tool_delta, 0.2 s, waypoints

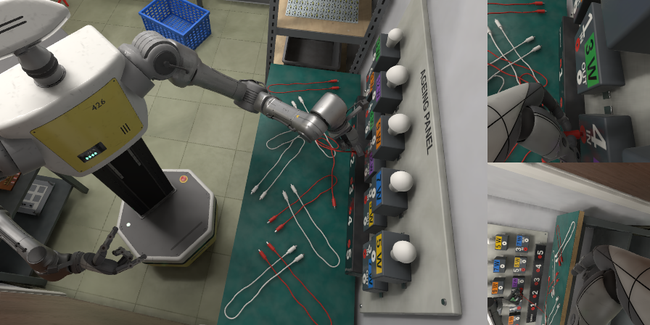R -380 940 186, 73 -23 65, 66 50 -56, 74, tips 9 -10 133, 17 112 134, 7 47 80, -10 43 71. L 357 866 460, 57 56 -60, -5 -71 -71, 0, tips 18 -40 123, 19 -61 123, 7 -49 68, -11 -46 61. Base. Camera 1868, -2 90 45, 100 2 0

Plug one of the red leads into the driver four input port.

R500500500500500500501t500500500m500500500r500500500 L506500505t505464478i508533474m500500499r500500499 B500500500
